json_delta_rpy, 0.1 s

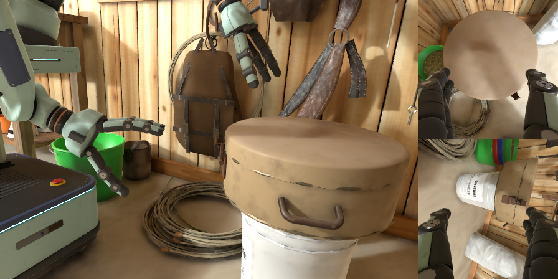R 577 74 448, 77 44 -47, 41 23 88, 152, tips 0 -92 177, 15 91 178, -15 90 178. L 804 267 652, 50 7 -86, 6 -100 -5, 152, tips 0 92 177, 15 -91 178, -15 -90 179. Camera 1013 -420 693, -43 86 -28, 89 46 4

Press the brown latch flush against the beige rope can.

{"done": true}
